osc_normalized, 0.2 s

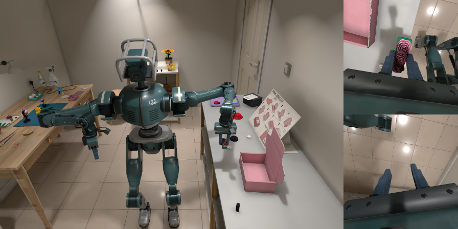R 306 -243 203, 0 0 -100, 94 34 0, 45. L 238 448 181, -1 -1 -100, -10 -100 1, 27. Base. Camera 1225 181 935, -87 -1 -49, 2 100 -5

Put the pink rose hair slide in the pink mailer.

[0.000, 0.000, 0.000, 0.000, 0.000, 0.000, 0.18, 0.000, 0.000, 0.000, 0.000, 0.000, 0.000, 0.55, 0.035, -0.038, -0.057]
